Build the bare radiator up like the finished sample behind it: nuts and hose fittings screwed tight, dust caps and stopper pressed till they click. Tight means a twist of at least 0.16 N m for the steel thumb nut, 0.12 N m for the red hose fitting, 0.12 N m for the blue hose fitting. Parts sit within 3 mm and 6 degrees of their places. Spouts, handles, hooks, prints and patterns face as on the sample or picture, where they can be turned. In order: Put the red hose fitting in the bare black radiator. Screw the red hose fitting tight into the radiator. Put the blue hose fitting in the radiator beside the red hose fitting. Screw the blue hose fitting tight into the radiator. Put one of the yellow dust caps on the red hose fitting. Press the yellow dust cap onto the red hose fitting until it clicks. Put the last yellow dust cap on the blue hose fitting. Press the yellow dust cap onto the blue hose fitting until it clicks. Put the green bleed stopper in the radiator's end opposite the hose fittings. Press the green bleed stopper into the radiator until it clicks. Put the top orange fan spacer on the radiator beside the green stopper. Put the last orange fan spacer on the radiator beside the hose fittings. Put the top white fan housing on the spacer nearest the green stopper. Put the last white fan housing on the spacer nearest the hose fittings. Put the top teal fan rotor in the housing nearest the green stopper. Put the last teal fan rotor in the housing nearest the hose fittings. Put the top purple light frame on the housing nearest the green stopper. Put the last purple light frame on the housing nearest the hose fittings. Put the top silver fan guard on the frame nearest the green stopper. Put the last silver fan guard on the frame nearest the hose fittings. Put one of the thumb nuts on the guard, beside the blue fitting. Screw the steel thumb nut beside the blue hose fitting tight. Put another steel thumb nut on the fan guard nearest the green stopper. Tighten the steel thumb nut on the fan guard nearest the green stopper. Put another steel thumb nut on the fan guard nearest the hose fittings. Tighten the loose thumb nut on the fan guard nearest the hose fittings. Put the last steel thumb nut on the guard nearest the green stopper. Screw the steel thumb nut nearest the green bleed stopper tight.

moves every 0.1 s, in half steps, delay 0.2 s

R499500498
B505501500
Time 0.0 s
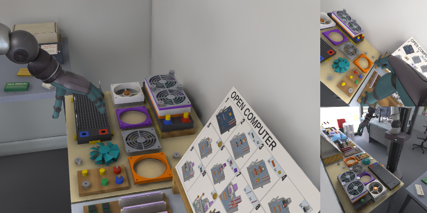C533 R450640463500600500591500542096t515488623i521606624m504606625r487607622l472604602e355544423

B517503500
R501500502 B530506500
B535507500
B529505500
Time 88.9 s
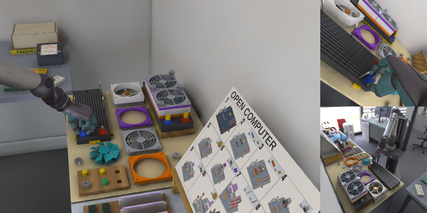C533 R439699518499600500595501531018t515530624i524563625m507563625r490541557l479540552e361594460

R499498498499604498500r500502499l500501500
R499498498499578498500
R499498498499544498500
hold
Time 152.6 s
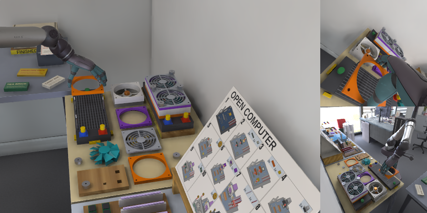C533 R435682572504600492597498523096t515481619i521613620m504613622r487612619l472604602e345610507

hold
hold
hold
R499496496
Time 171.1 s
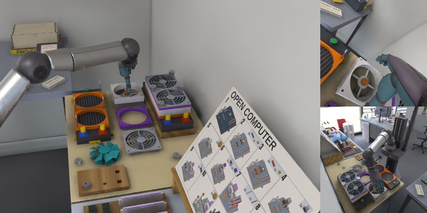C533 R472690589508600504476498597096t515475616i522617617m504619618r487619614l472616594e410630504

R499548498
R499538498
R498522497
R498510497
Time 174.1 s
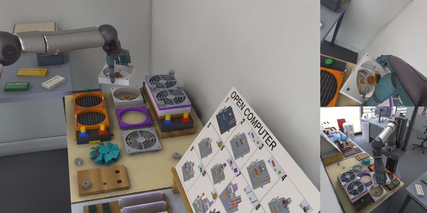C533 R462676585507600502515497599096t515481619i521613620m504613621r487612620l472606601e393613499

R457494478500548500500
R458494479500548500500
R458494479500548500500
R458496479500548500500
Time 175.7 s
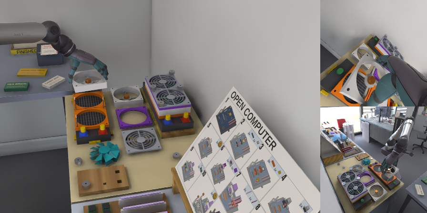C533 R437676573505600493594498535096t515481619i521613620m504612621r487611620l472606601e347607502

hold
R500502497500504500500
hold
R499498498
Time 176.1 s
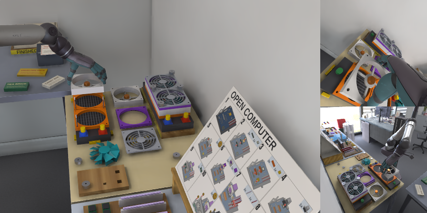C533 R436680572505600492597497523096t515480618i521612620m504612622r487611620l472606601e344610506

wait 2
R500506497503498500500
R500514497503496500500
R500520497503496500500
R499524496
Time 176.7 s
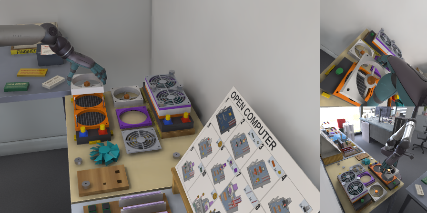C533 R436680572505600492597497522096t515480618i521612620m504612622r487611620l472606601e344610507

R498526497
R498532497
R499546498
R500556497
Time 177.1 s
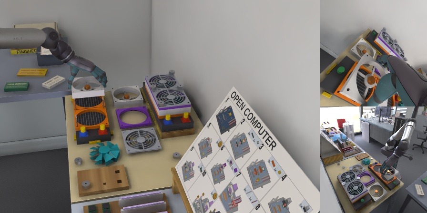C533 R436684572505600493597497524096t515480618i521612620m504612622r488611620l472606601e344610507

R500554497
R499544496
R499524498
hold
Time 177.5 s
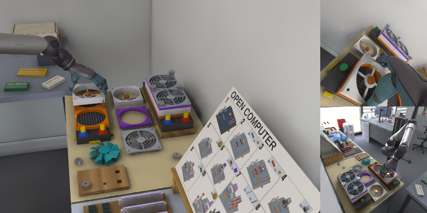C533 R436692572504600493597497524096t515480618i521612620m504612622r488611620l472606601e344612510

R499502498m501497501r500493502
hold
hold
Rt499503501i500496501m500499500r500497501
Rt500501500i500501500m499500500r501500500
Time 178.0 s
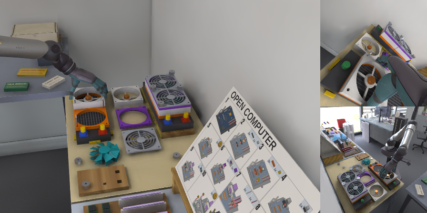C533 R436695572504600493597497524096t515480618i521613620m504612622r487611620l472606601e344613511

Rt499498499i500502498m500502498r500502499l500502498
Rt501496499i500503498m500504498r500503498l500504497
Rt500497499i500502498m500503498
Rt499498499
R500490497t497500499i500501499m500502498r500506496l500506496
R499476498t499500500i500501500m500502499
R500462497501494502500t501500500i500502500m500502499r500504497
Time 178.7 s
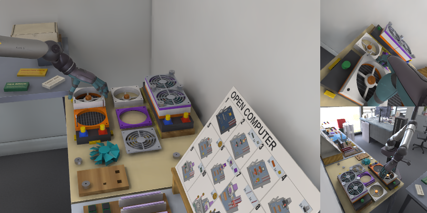C533 R436696572504600493597497524096t515476617i521616618m504616619r487614618l472607600e344613511

R502454499501480502500l500505496
R510456503501468502500t501500499m500501500
R520466510503458500500
R534478517501454502500
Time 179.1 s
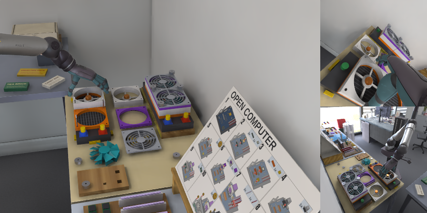C533 R436691572504600494596498527096t515476617i522618617m504618618r487619614l472612597e345611508

R543486522503450500500
R550490525503450500500
R551494526503450500500
R554494526503450500500
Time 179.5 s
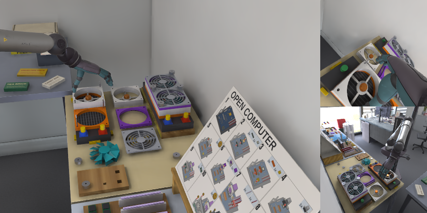C533 R440687575505600495586498550096t515476616i522618617m504618618r487619614l472615594e355606503

R554496526502450499500
R554496526502450499500
R554496526502450499500
R554494526503450500500e590526498
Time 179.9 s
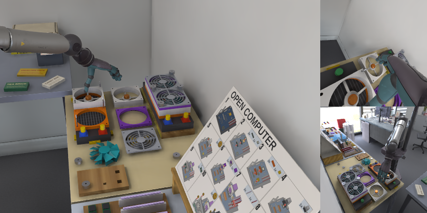C533 R449686580505600497569498573096t515476616i522618617m504618618r487619614l472615594e370606500

R554496526503450500500
R554496526502450499500
R554496526502450499500
R550500525502450499500
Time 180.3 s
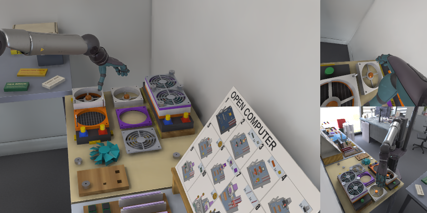C533 R458686585506600499545498589096t515476616i522618617m504618618r487619614l472615594e384610500

R546506523502450499500
R538514519502450499500
R531524514500450497500
R522532508502452496500
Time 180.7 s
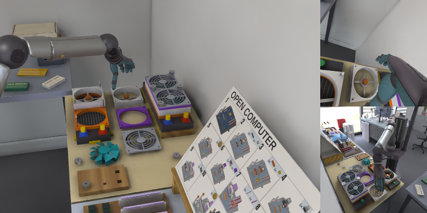C533 R466686589507600501518498598096t515476616i522618617m504618618r487619614l472615594e398618501

R514538505502454496500
R507538499502462499500
R503532498502472499500
R500520497500482500500
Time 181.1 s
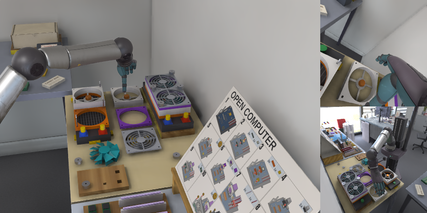C533 R471691592508600504490497600096t515476616i522618617m504618618r487619614l472615594e409627502

hold
hold
hold
hold
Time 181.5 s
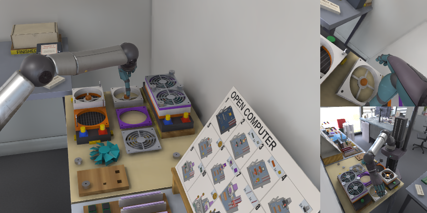C533 R471695592508600505477497597096t515476616i522618617m504618618r487619614l472615594e414632503

R499510498
R499522498
R498540497500498500500
R499550496
R499548496
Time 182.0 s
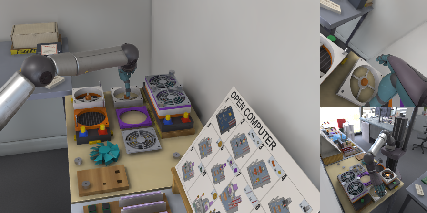C533 R471697592507600505477497597096t515476616i522618617m504618618r487619614l472615594e414633503

R499540498500500497500
R499522498
R499510498
R498502497500500500500
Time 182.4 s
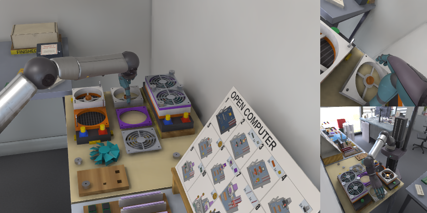C533 R471705592508600504476497597096t515476616i522618617m504618618r487619614l472615594e415635503

hold
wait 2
Rt500504503i500493504m500495503r500495503l500495504
hold
Ri500493504m500495503r500495503l500495504
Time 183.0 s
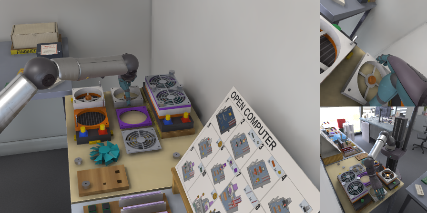C533 R471706592508600504476498597096t515476616i522618617m504618618r487619614l472615594e415635504

Rt500499499i500499500m500495503r500496503l500496503
Rt501501500i499496502m499500500r500494504l500495503
Rt500506502i499494502m500500499
R500498497t500512504i500492503m500499499
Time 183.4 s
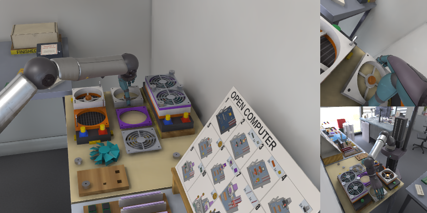C533 R471706592508600504476498597096t515478618i522614620m504613621r487614617l472610598e415635504

Rm500498500r500497501
R499492498t499509503i500492503r500495501
R499480498t498507502i500490504m500497501
R499458498t497506502
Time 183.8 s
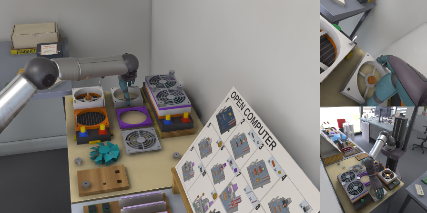C533 R471706592508600504476498597096t516481619i521614620m504613621r487612620l472605601e415635503

R499432498r501496501
R498406497
R498382494500504500500
R492378483501512502500
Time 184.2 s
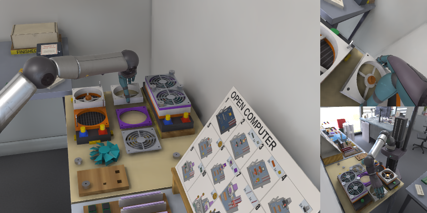C533 R471701592508600504476498597096t516481619i521614620m504612621r487611620l472605601e414634503

R483390468501526502500
R471420454500538503500e433412463
R467450445500544503500t497507501e422410459
R464474442500548503500
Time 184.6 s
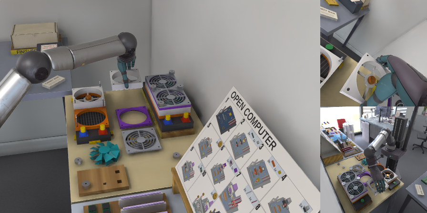C533 R470683590508600504482497598096t515481619i521614620m504612621r488611619l472605601e410627501

R468488439501550502500
R466494440501550502500
R466494440498548501500
R466494440498548501500
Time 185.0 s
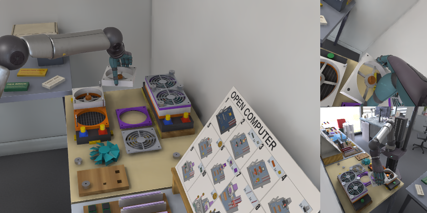C533 R465677581507600502508497600096t515481619i521614620m504612621r488612619l472605601e397613494

R466494440498548501500
R466494440500550500500
R466494440500550500500
R466494440500550500500
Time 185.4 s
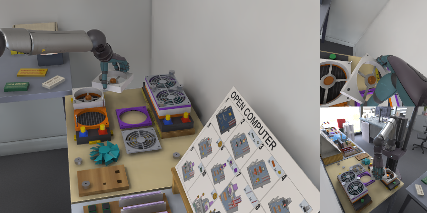C533 R459676572507600500535498593096t515481619i521614620m504612621r488612619l472605601e385604488

R466496440498548501500
R467496442497548500500
R467496442497548500500
R466494443499550498500
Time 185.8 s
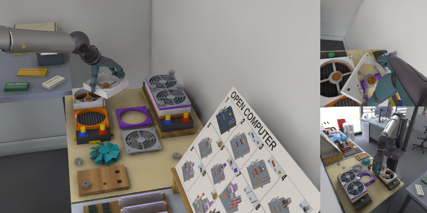C533 R454676562506600498560498580096t515481619i521614620m504612621r488612619l472605601e373599484

R464494442499550498500t497505502i501490504
R466496443499550498500
R468498443499550498500
R472504448499548498500i500492503r500496501
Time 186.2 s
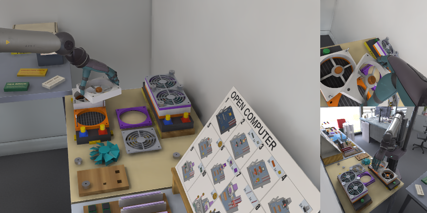C533 R448676553506600495580498560096t515481619i522614620m504612621r488612619l472605601e363597479

R475512456499546498500
R483520468498538497500
R488522481499530498500t499507502r499497501
R494518489499520498500
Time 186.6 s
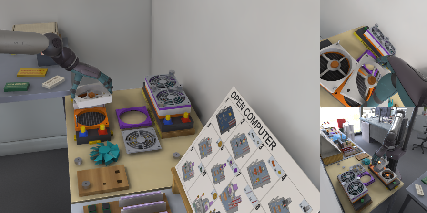C533 R444676544505600493593498536096t514480619i522613621m504612622r488611619l472605601e358596475

R496510495
hold
Rt500506502r500496501
hold
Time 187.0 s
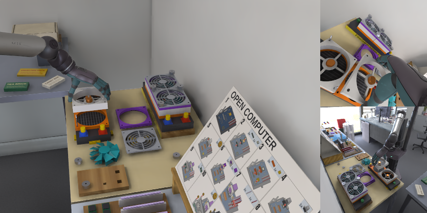C533 R442679542505600492597497524096t514480619i522613620m504612621r487612619l472605601e357596477

hold
R500502497501500502500
R500506497504498502500
R502510496507498502500
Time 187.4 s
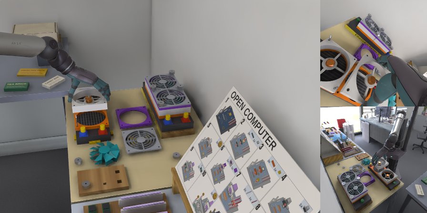C533 R442680542505600492597497523096t515480619i522613620m504612621r487611619l472605601e357596478

R502514496508498504500
R502516496
R500516497
R499522498
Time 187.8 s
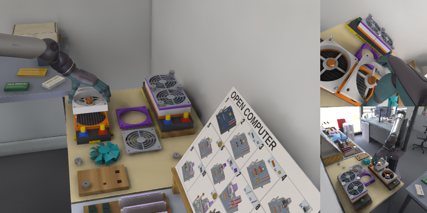C533 R442681542504600494597498523096t515480619i522613620m504612621r487611619l472605601e357596477

R499530498t498506501i499491503r500497501
R498546497
R498556497e497512538
R499554496
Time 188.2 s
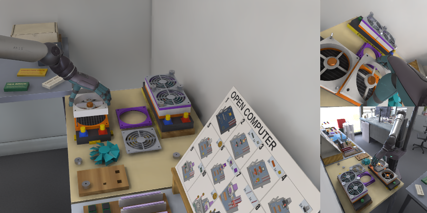C533 R443684542503600496597498524096t515480619i522613620m504612621r487611619l472605601e357597479

R500544497
R499526498
hold
hold
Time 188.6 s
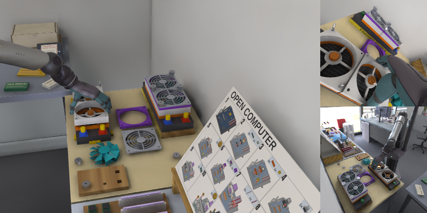C533 R443694542503600495597499524096t515481619i521613620m504612621r487611619l472605601e357598485

hold
Rt499504501i500494502
Rt500501500i500498501m500499500r500499500
Rt500499499i500501499m500501499r500501499l500501499
Rt504496499i500503498m500503498r500503498l500503498
Rt501496498i500503497m500504497r500504498l500504497
Rt503497498i500503498r500503498
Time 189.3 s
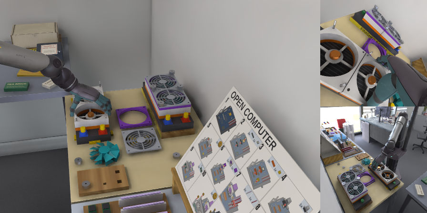C533 R443696542503600496597498524096t515480618i521614620m504613621r487612619l472605601e357599486

Rt495500499i500503498m500503499r500504497l500506495
Rt498500500r500503498l500505497
R500496497i499500500
R500488497l500502499
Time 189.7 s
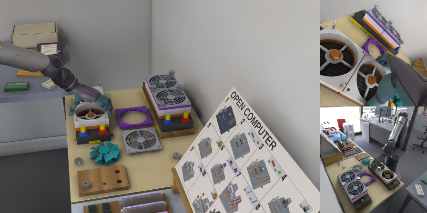C533 R442696542503600496597498524096t517476616i521618617m504617618r487616616l472610597e357599486

R499478496i500499501l500501499
R503460488503500500500
R507446477504500502500
R513434467505500503500
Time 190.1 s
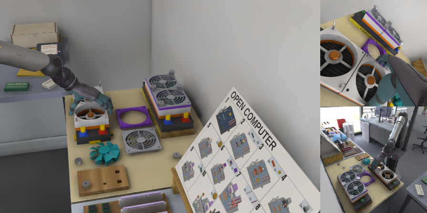C533 R443694542503600496597499524096t515476616i521618617m504618618r487618615l472615595e357598485

R513434462507500505500
R511444466
R507460474504500502500
R503478485
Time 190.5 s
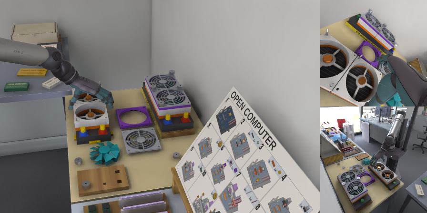C533 R444685538501600498597499523096t515476616i521618617m504618618r487618615l472613596e358596476

hold
hold
R500496497
hold
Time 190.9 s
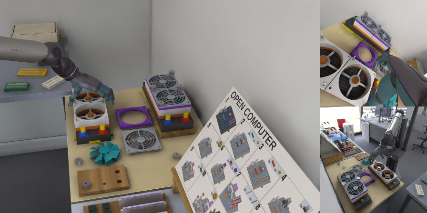C533 R445680535500600500597500524096t515476616i521618617m504618618r487618615l472613596e358595471

hold
Rm500499500
Rt500502502i498497502m500484502r500492502l500501500
Rt500507504i496492504m500447492r500458502l501480510
Rt503510506i495489506m502433469r502428477l504443505
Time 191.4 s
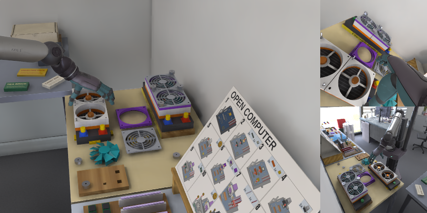C533 R445680535500600500597500523096t515476616i521618617m504618618r487618615l472613596e358595471

Rt501510505m502447456r502437457l507429478
Rt500506503m502477469r503465455l506449455
Ri499497501r502491476l503481462
Rm500499494r501498492l501498484
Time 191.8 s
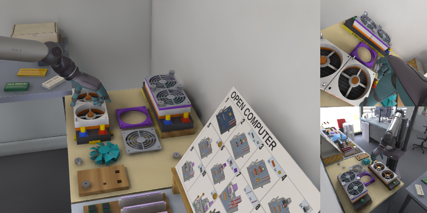C533 R445680535500600500597500523079t516485622i516608623m505550591r488549595l475558600e358595471

hold
R501496494t500513502i500489502r500500495l500500497
R505488486500502500500i500483499
R513490467500504500500t500514501i500485497
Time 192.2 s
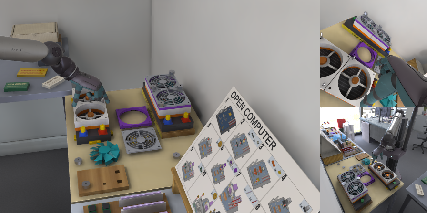C533 R445680535500600500597500523072t515487623i515605624m506544576r490540571l479538563e358595471

R523502442500506500500i500488488
R531524417501508502500i501488484
R538542399501510502500
R541552390500510500500t499499497i500497493
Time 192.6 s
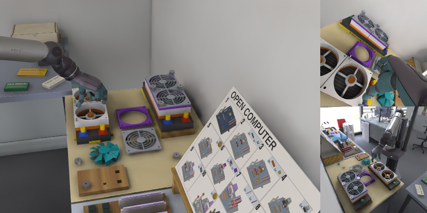C533 R447679531500600500598500522047t515502626i515586620m506544575r490540567l479539560e358595469

R542560385500510500500t500504493i500499498
R541560390502508499500t501510486
R538556396502508499500t501511483
R533546413t500507494i500498500l500501499
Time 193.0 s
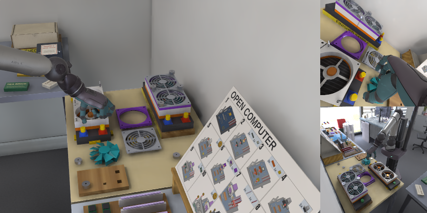C533 R454687515499600500599501517040t515505623i516577607m506544575r490540566l479539560e359595467

R524534433499506498500t499500505i500496500m500500498r500501498l500501498
R517522456t499500500i500501500m501500500r500501500l501500500
Rt499500498i500501500
R503504490t500504495i500498499m500500499r500500499l500500499
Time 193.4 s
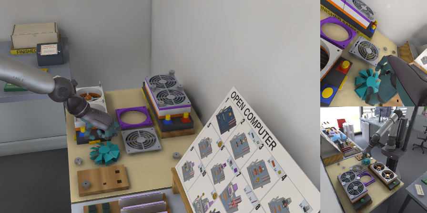C533 R460695500500600501599500513029t516516612i516575607m506544574r490540566l478539559e362595470

Rt500499499i500500501m499500500r500499500l499500500
Rt500501500i500498500m500500499r500500499l500500499
Rt501500497i500503501m500500501r500500501l500500501
Ri500502500
